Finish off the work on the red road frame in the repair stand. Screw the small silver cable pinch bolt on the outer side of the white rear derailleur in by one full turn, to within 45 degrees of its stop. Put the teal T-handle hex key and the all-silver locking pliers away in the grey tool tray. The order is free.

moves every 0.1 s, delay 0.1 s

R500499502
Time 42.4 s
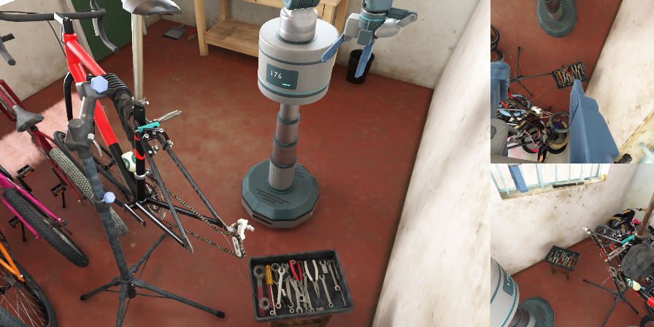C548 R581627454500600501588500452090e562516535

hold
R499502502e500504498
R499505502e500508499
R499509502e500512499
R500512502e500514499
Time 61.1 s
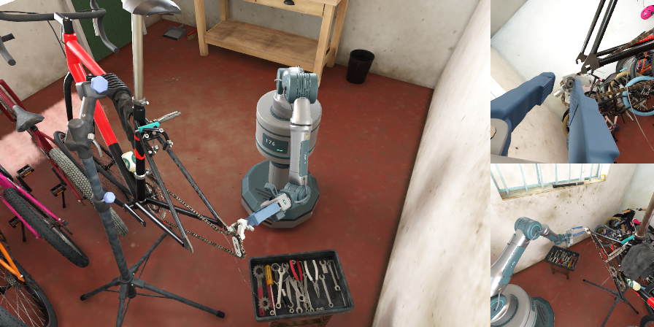C548 R500718382427478435455587521030e549659486

R503495501492496496500
R501499502
R500502503502500504500
R498502503516505516500
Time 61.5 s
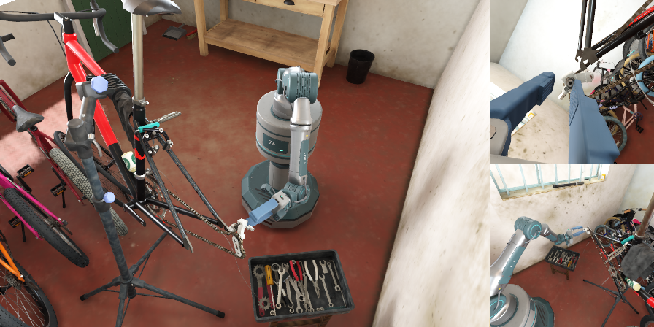C548 R500717382429477434466594505030e549659486

R495501504531510529500
R494499505538513536500
R495498506539513537500
R497497505539513537500
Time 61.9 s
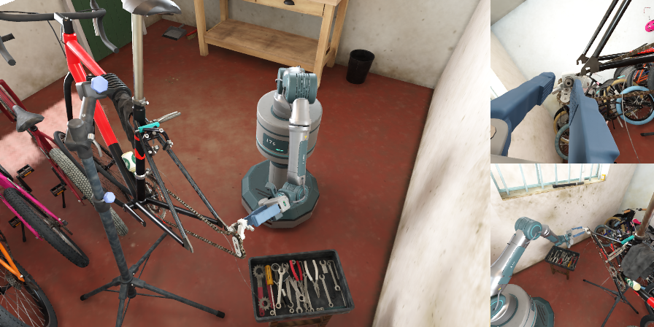C548 R499718384429477434439568541030e548659486

R499495504539513537500
R500494504539513537500
R499494504539514536500
R499493503539514537500
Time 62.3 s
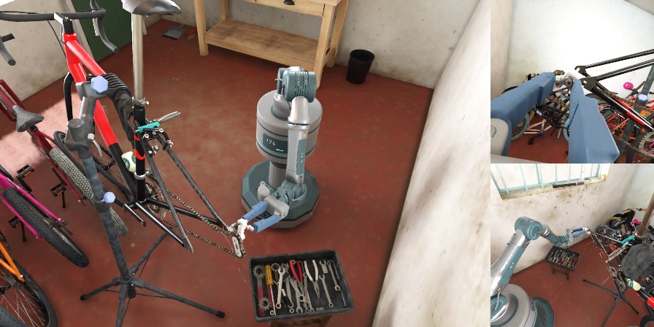C548 R498717385429476433432496573030e547658486

R500493502540513537500
R501494502540513537500
R502494501539513537500
R502494500539513537500
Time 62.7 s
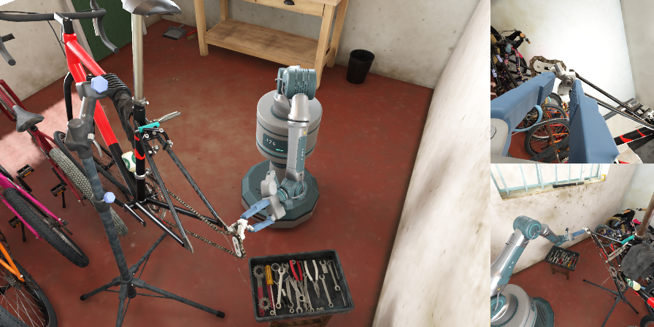C548 R498715386429477433468427560030e547656488

R502494500539514536500
R503495499539514536500
R503496499537512534500
R502497500523507522500
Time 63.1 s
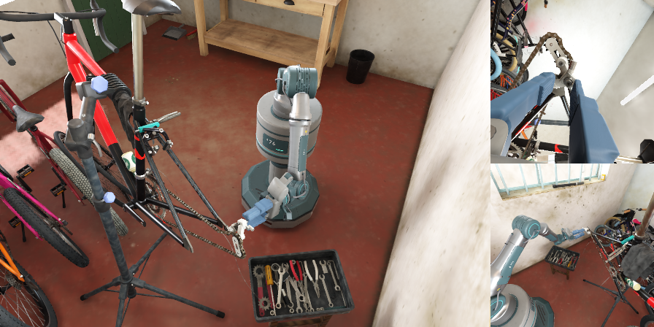C548 R499714385429477434523403509030e548655488

R500498501509503509500
R500499501
hold
hold
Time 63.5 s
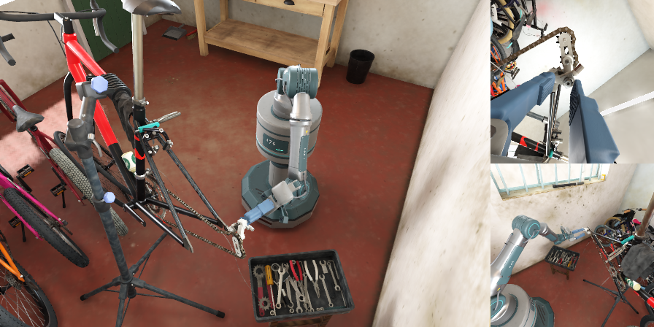C548 R500713384429476434542410487030e549656488

R499500502
R497502502
R494506504
R492508506
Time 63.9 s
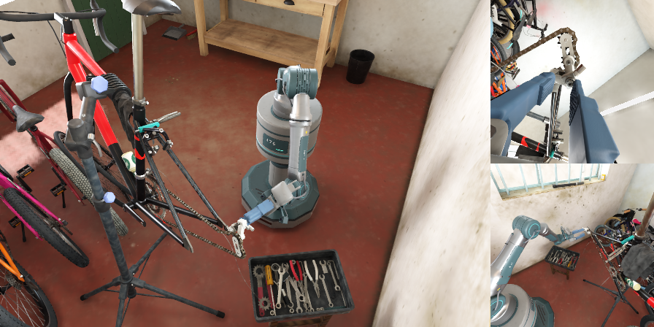C548 R499714384429476433542410487030e548656488

R492509506
R492510506499500497500
R493511505491498489500
R492512505482495480500
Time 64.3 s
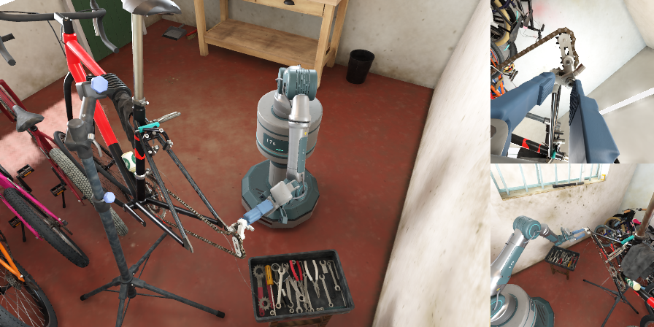C548 R499714384431474433541409493030e547657487

R493513503477493474500
R494514502476492473500
R496515500476492473500
R497515499476492474500
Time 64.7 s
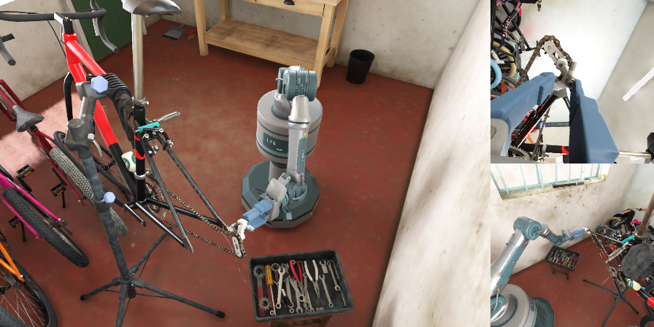C548 R499715385430473434508405530030e547658486

R498515497477491474500
R499515496477491473500
R501514495477490473500
R502513493477490474500
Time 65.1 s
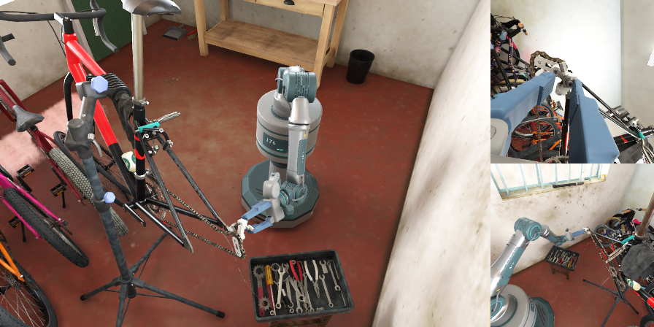C548 R498716385429473435471427562030e548660485

R505512492477489474500
R506511491477489474500
R507509490476489474500
R509507489476489474500
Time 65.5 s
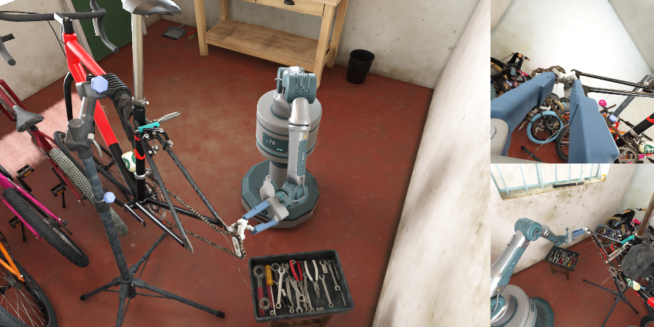C548 R498716385428474436443470576030e548660485

R510505489476488475500
R511503489476487475500
R512501489475487476500
R512498489475488476500
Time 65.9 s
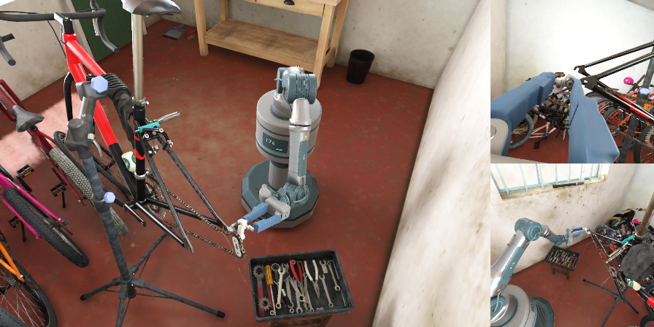C548 R499717384427476436431522570030e549661485

R512496489475488476500
R513493491474487476500
R512491492473487477500
R511489493473488477500
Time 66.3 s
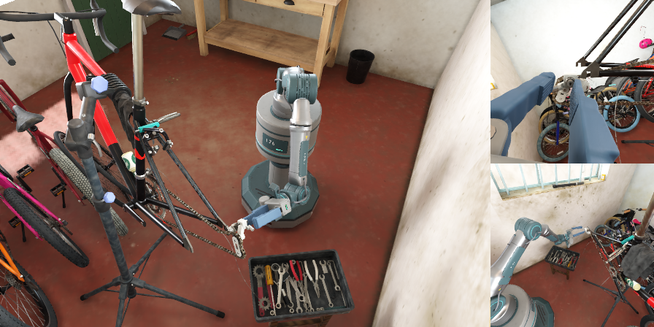C548 R499718383427477436440567544030e549660485

R511488494473488477500
R510487496474489479500
R507491498483492487500
R504495500
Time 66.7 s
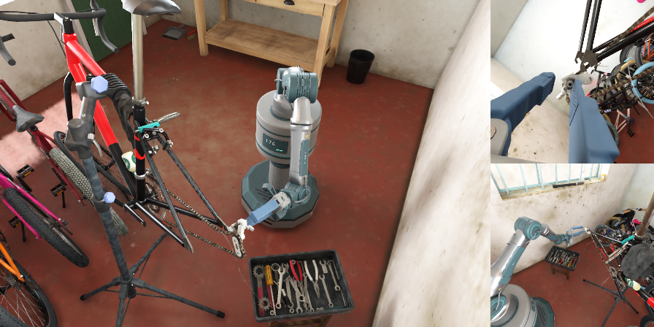C548 R500717383427478435464593509030e550659486

R502499501
R501501501
R500502501
R498501502
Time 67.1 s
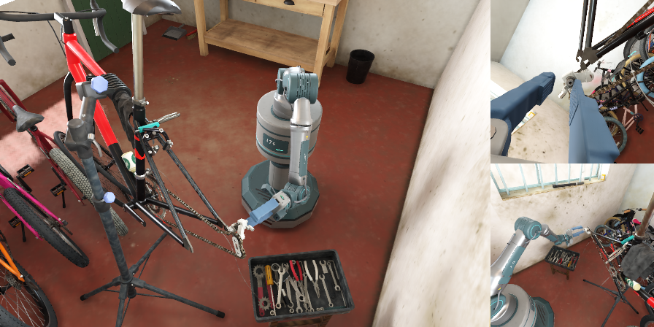C548 R501718382429477434464593505030e549659485

hold
hold
hold
R501499500
hold
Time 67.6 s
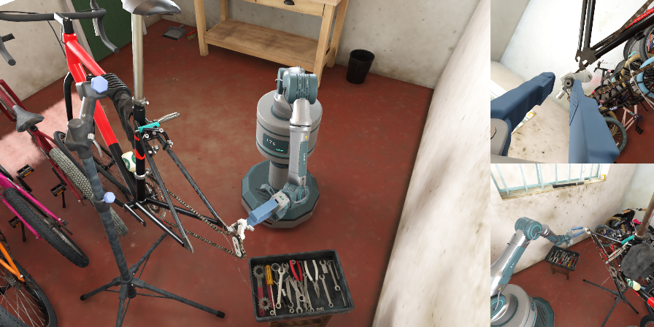C548 R500718383429477434464593505030e549660485

R500499501
hold
hold
R503499505
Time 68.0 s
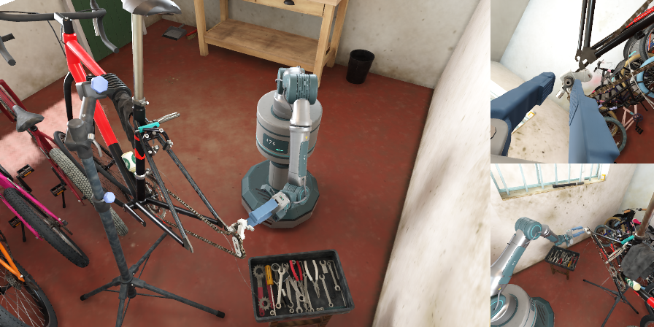C548 R500718382429477434464593505030e549660485

R507501509
R513502513
R517503518
R515500530502504497500
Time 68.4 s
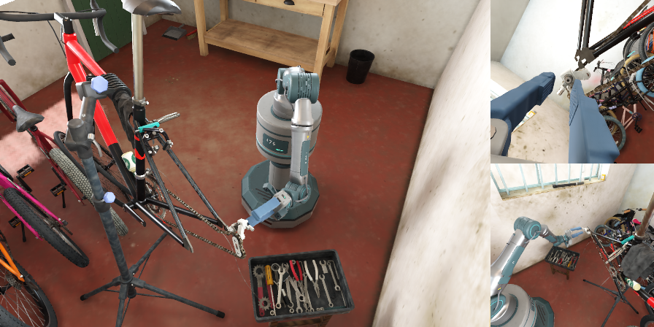C548 R503719385429477433464593505030e550659486

R507495542504508494500
R495486548505512491500
R483481549506516488500
R477477548505517486500
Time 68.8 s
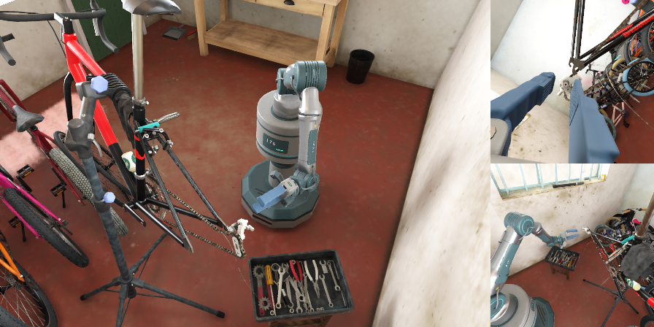C548 R506718401422485439472595513030e555649492

R474476548503518484500
R472475547501518483500
R471475545499518482500
R469474543496518481500
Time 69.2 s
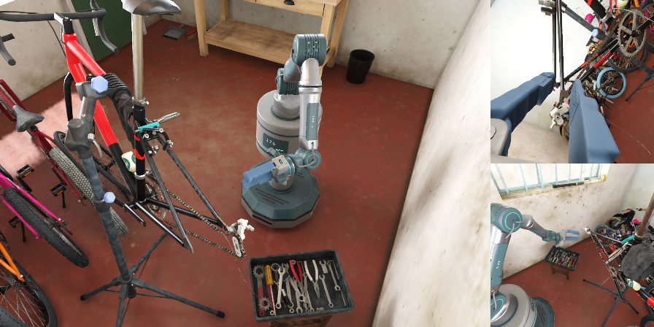C548 R496709420409506459497598522030e554633508

R467473541493518480500
R466473539491517480500
R466473537489517480500
R465472535487516480500
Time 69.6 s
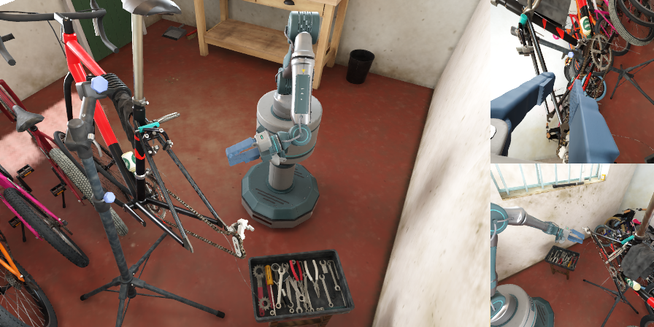C548 R483699437407530481528595510030e549621524

R464472532485515481500
R462471530484515482500
R461471528483514483500
R461471525482513485500
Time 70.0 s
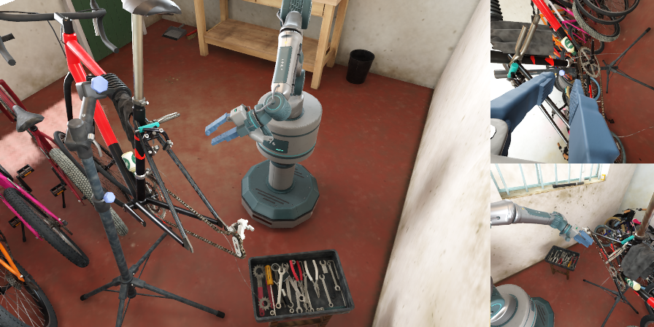C548 R468688450415553492553583482030e544615539

R460471523481512487500
R461471520482511489500
R463473517483509491500
R471478513486507494500
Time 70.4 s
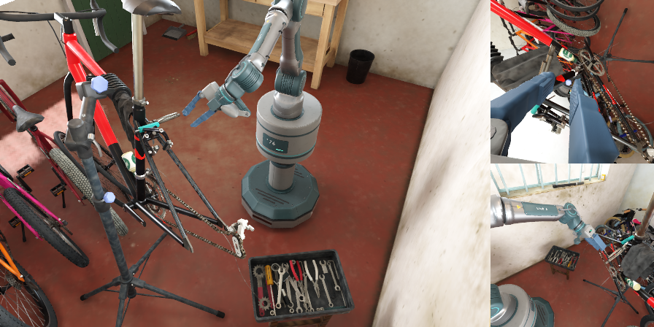C548 R451676459426567490563562452030e540612548

R480484509490505497500
R491491505495503499500
hold
hold
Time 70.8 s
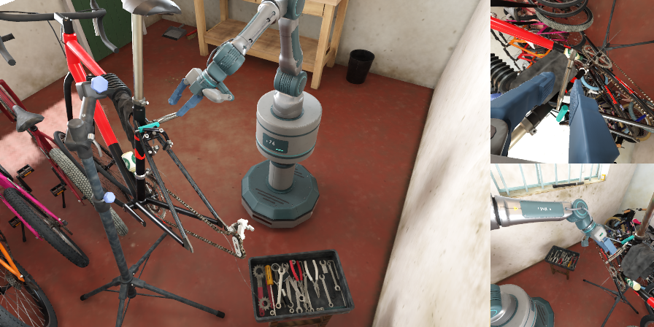C548 R441670463430570485562549439030e538612551

R501499500
R500499500500500500500
hold
hold
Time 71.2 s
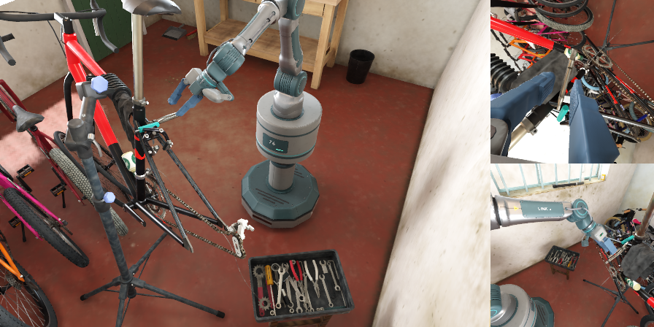C548 R441670463430570485562549439030e538612551

hold
hold
R495504500501500500500
R488509498
R482514497501500499500
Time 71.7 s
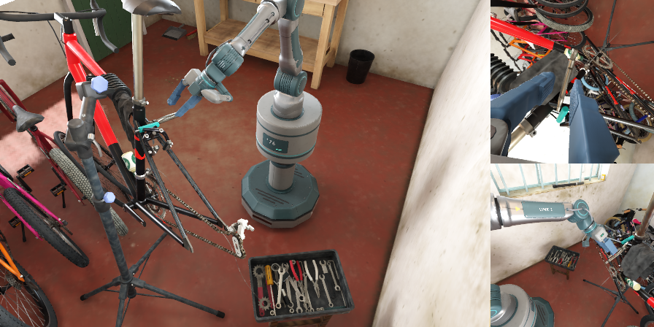C548 R440671462430570486562550439030e537612550

R481516498501500499500
R482516498
R484515498
R487512499
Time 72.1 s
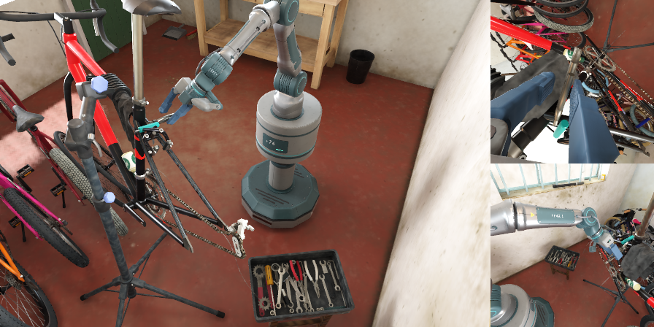C548 R432678461431571487563550440030e532615545

R490509499500500500470
R495504501
R498500502
R500498502
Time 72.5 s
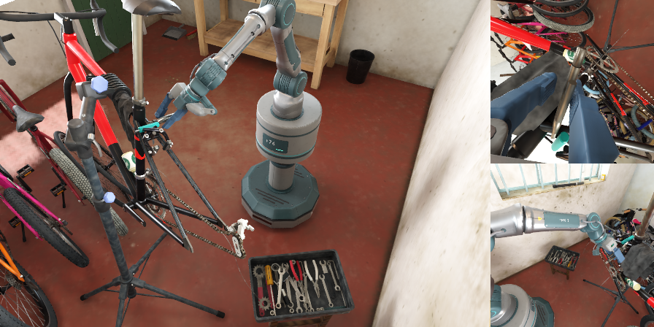C548 R428682460431571487563549440019e529616542

hold
R501498501500500501500
hold
hold
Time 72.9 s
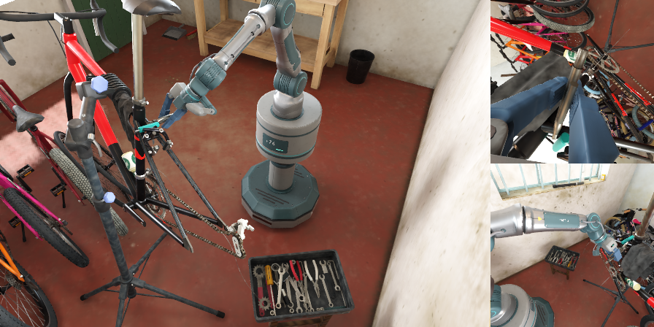C548 R427682460431571487562550439008e529616542

hold
hold
R502498500
R503498500
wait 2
R504498501
R505498503501499500500
R503497506503496500500
R501496509506492500500
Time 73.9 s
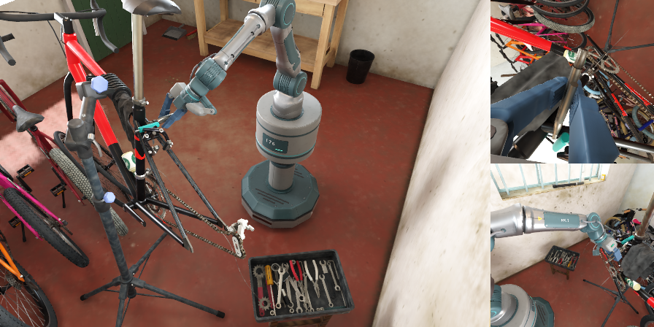C548 R428682461431571487563550440009e529616543

R498494511509488500500
R497493512510486499500
R495492512510485499500
R494492511511484499500
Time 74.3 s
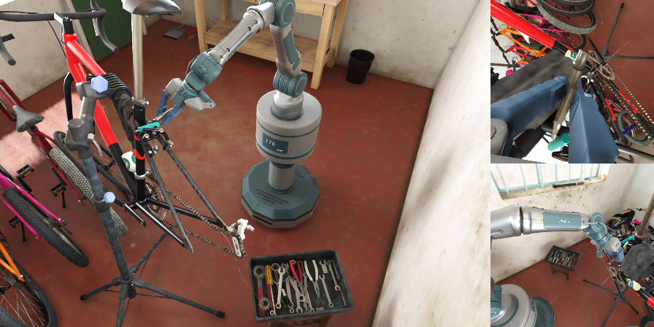C548 R425680463434574485571555456008e529615545

R494491511512483500500
R493491510511483500500
R493492509511484499500
R493492509511485499500
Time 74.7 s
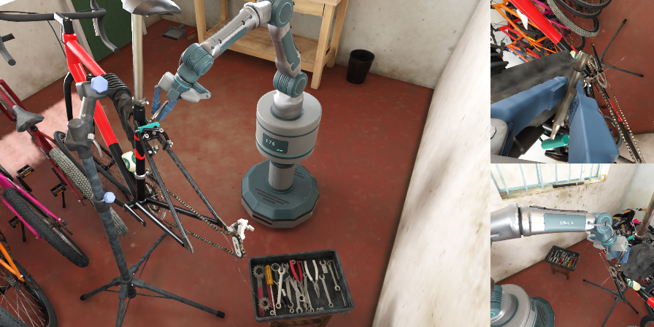C548 R422677465439577483579558481008e527616546

R494493507510485499500
R495494507509486499500
R498496506506491500500
hold
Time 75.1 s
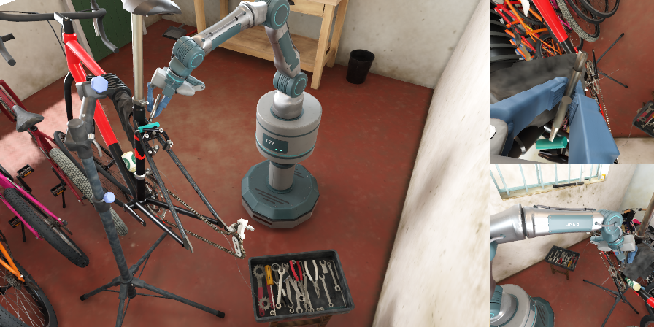C548 R418675467443581483582558503007e523617545

R502497500
hold
hold
R503499504
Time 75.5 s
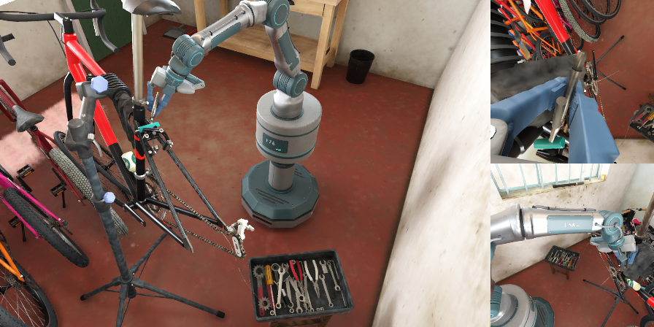C548 R418674468443580482581558504007e523617545

R505500509
R510502518500500500500
R515504525499501500500
R522508530498501499500
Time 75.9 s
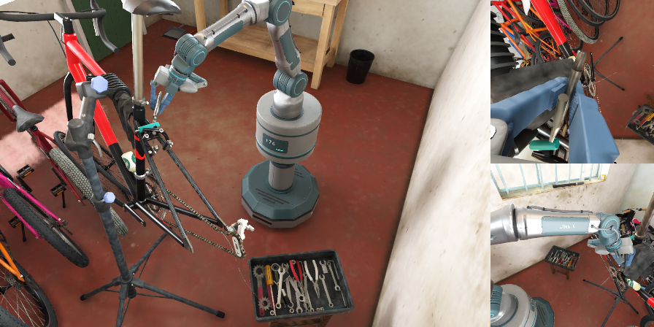C548 R421676473443580482581558505007e525615548

R530512530498501498500
R539518519497501495500
R546524505496500491500
R549528492494500488500
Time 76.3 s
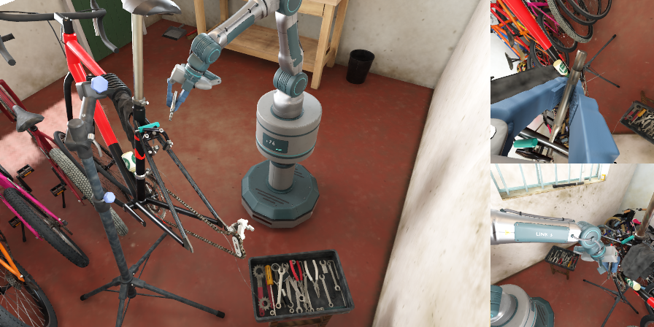C548 R434682483446582479583555501007e536611558

R549529485493500487500
R548529482493500487500
R548529481494500486500
R548530480494501486500
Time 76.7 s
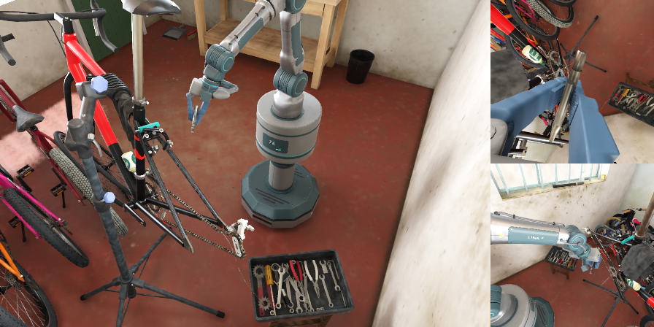C548 R454695477461588472592540496007e540610561

R547530480495501486500
R547531480496501486500
R547531480496501486500
R546531479497501486500
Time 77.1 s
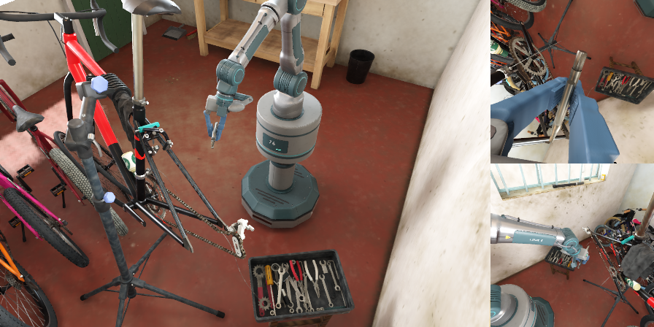C548 R473709469477592468597521493007e541610558

R545531479498502487500
R545532478498502487500
R544532478498502487500
R543532478499502487500
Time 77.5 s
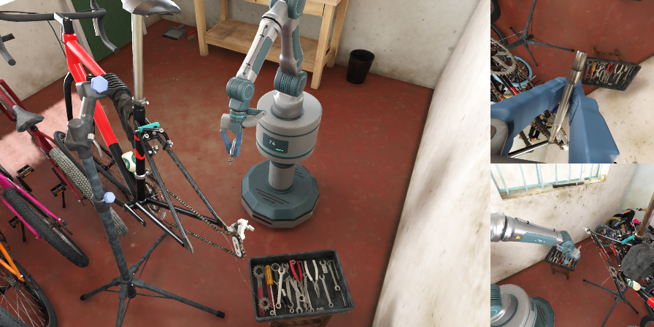C548 R492722460493594466599504489007e539611552

R543532477500503488500
R543532477501503488500
R542533477501503489500
R540533476501504489500
